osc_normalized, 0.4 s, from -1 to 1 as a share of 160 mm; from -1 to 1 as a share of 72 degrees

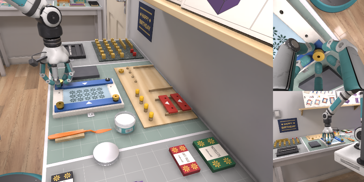R 398 64 42, 0 0 -100, 40 92 0, 38, tips 0 -26 146, 25 -8 146, 16 21 146, -16 22 146, -25 -8 146. Base. Camera 230 -668 462, 51 66 -55, 81 -58 6

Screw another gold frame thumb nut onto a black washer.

[0.003, 0.003, 0.002, 0.000, 0.002, 0.625, 0.53, 0.000, 0.000, 0.000, 0.000, 0.000, 0.000, 0.000, 0.000, 0.000, 0.000, 0.000, 0.000, 0.000, 0.000, 0.000, 0.000, 0.000, 0.000]
